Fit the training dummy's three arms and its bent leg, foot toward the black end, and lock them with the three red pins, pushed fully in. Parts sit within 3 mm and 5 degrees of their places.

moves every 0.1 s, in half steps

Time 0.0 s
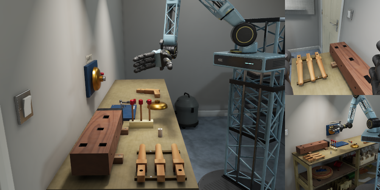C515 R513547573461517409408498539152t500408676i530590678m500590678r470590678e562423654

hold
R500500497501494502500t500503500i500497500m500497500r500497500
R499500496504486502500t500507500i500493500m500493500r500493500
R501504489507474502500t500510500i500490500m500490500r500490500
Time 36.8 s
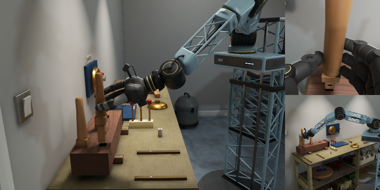C515 R462566478407537504502497600029t500473675i530521677m500526678r470525678e609474523

R500506503499498498500
R498514504497498497500
R497518503
R498518501499500498500
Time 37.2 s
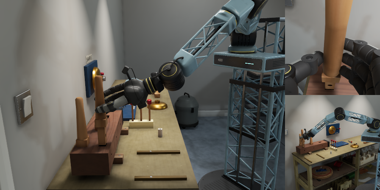C515 R462569478408539502502498600029t500473675i530521677m500526678r470525678e608476523

R501518502
R501516502
hold
hold
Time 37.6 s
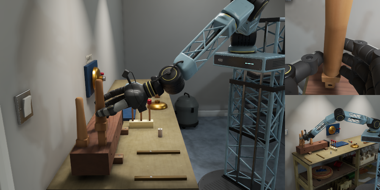C515 R462572478408539502502498600029t500473675i530521677m500526678r470525678e608478522

hold
hold
hold
R498512501
R500528503
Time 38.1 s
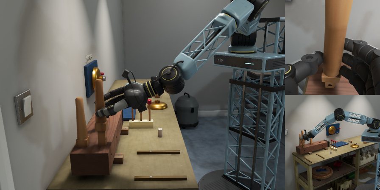C515 R462573478408539502502498600029t500473675i530521677m500526678r470525678e608478522

R500546500
R500556500
R501556502
R500548503
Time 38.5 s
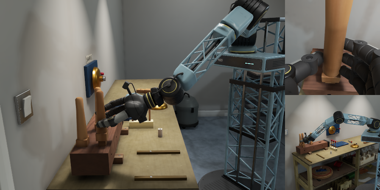C515 R462584479408539502502498600029t500473675i530521677m500526678r470525678e607487520

R501532502
R501520502
R501510502
R501506502
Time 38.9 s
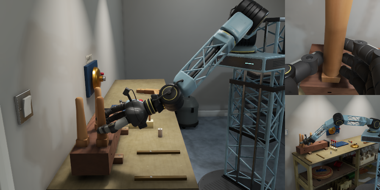C515 R462589479408539502502498600029t500473675i530521677m500526678r470525678e606491519

Rt500530487r500481493
hold
Rt500523491i500490497m500486496r500486496
Rt500508498i500496499m500495499r500495499
R501504502t500499500i500501500m500501500r500501500
R501502502
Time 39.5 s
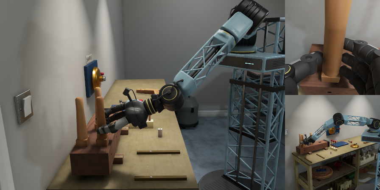C515 R462589479408539502502498600033t500471676i530523678m500527678r470526678e606491519

R504500502i500501500m500501500r500501500
R525496502t500500499i500501500m500501500r500501500
R549490506496504501500t500498500i500503500m500503500r500503500
R564478533485516504500t500494500i500509500m500506500r500507500
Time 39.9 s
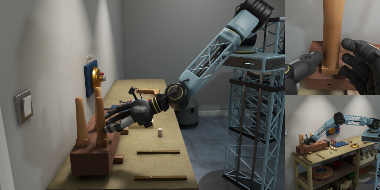C515 R469587480408539503504501600036t500470675i530525678m500529679r470528678e611489518

R563470569475526505500t500490500i500513500m500509500r500510500
R549470608473532505500t500488500i500514500m500510499r500511500
R534468634471534506500t500488500i500512500m500511499r500511500e557466496
R524472647470534507500t500492500m500507500
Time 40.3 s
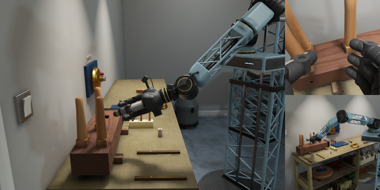C515 R478581504408537515525523594060t500457676i530541678m500541678r470541678e626481516

R520476648470534507500
R515480652471536506500
R511484653470536504500
R511486653470536504500
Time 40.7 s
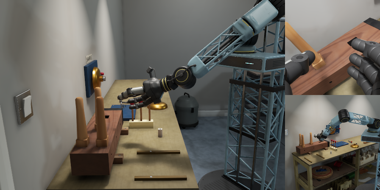C515 R482576536412538529545544578065t500454676i530543678m500543678r470543678e633478516

R511488653470534507500
R509492654470534507500e502516496
R509496654471536506500e487518497
R509498651471536506500e482518497
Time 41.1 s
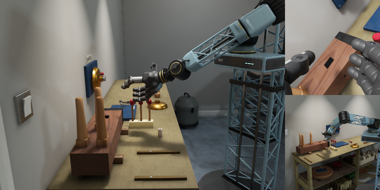C515 R485575569419542541558562552065t500454676i530543678m500543678r470543678e635483515

R511500653470534504500
R511502653470534504500
R511504650470536507500
R511508650470536507500
